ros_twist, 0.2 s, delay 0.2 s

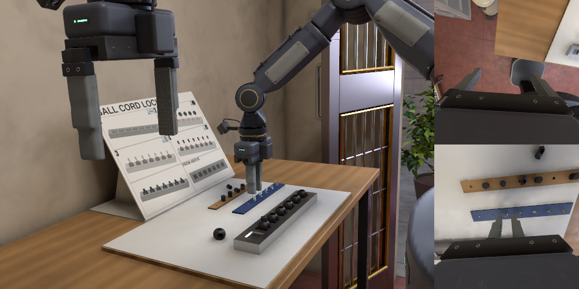R 538 -254 49, 0 0 -100, -8 -100 0, 19. L 417 341 297, 0 0 -100, 0 -100 0, 110. Camera 151 675 369, 45 -87 -20, -89 -45 -5

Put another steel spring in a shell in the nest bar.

right_twist: {linear: {x: 0.000, y: 0.002, z: -0.012}, angular: {x: 0.00, y: 0.00, z: 0.00}}
right_gripper: {position: 0.019}
left_twist: {linear: {x: 0.000, y: 0.000, z: 0.000}, angular: {x: 0.00, y: 0.00, z: 0.00}}
left_gripper: {position: 0.110}
